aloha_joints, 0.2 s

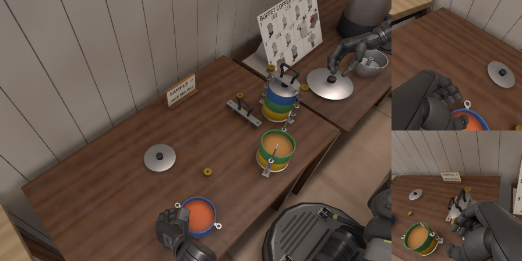R joints 69 74 -41 136 96 -61 78, 357 -137 272, -17 74 -65, 98 7 -17, 20, tips 15 29 124, 21 65 125, 4 64 125, -12 65 121, -27 68 110. L joints 51 101 -72 102 120 -19 43, 432 488 80, 35 -69 -64, -73 -63 28, 26, tips 15 -26 124, 21 -67 125, 4 -68 125, -13 -68 122, -27 -70 109. Torso joints 246. Base. Camera 181 647 883, 43 -40 -81, -70 -72 -1
[0.882, 1.757, -1.254, 1.772, 2.096, -0.334, 0.753, 0.27, 0.015, -0.026, 0.124, 0.021, -0.067, 0.125, 0.004, -0.068, 0.125, -0.013, -0.068, 0.122, -0.027, -0.070, 0.109, 1.203, 1.291, -0.721, 2.366, 1.681, -1.058, 1.366, 0.21, 0.015, 0.029, 0.124, 0.021, 0.065, 0.125, 0.004, 0.064, 0.125, -0.012, 0.065, 0.121, -0.027, 0.068, 0.110, 0.246, 0.000, 0.000, 0.000]

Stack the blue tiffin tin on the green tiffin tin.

[0.874, 1.753, -1.246, 1.775, 2.077, -0.330, 0.772, 0.28, 0.015, -0.026, 0.124, 0.021, -0.067, 0.125, 0.004, -0.068, 0.125, -0.013, -0.068, 0.121, -0.027, -0.070, 0.109, 1.199, 1.292, -0.722, 2.363, 1.679, -1.055, 1.361, 0.22, 0.015, 0.029, 0.125, 0.021, 0.065, 0.125, 0.004, 0.064, 0.125, -0.012, 0.065, 0.121, -0.027, 0.068, 0.110, 0.246, 0.000, 0.000, 0.000]
